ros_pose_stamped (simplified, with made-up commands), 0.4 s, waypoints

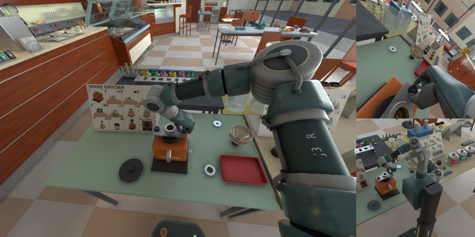R 481 12 200, -1 0 -100, 18 -98 0, 10, tips 15 29 124, 16 64 125, 7 44 70, -10 40 62, -21 39 56. Base. Head 6 46. Camera 134 7 635, 69 7 -72, 10 -99 0
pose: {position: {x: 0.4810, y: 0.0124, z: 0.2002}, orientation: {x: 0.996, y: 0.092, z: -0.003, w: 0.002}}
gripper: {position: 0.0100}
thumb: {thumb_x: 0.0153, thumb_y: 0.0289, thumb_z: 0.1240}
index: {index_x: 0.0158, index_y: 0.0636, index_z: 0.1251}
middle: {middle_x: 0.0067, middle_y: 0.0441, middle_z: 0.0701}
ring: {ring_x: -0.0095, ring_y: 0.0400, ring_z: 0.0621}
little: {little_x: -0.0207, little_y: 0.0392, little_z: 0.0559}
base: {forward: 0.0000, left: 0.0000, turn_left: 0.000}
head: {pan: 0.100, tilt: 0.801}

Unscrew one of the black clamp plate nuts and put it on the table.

pose: {position: {x: 0.4822, y: 0.0114, z: 0.2000}, orientation: {x: 0.910, y: 0.414, z: -0.004, w: 0.000}}
gripper: {position: 0.0000}
thumb: {thumb_x: 0.0170, thumb_y: 0.0454, thumb_z: 0.1191}
index: {index_x: 0.0183, index_y: 0.0469, index_z: 0.1199}
middle: {middle_x: 0.0067, middle_y: 0.0441, middle_z: 0.0657}
ring: {ring_x: -0.0094, ring_y: 0.0404, ring_z: 0.0579}
little: {little_x: -0.0205, little_y: 0.0392, little_z: 0.0533}
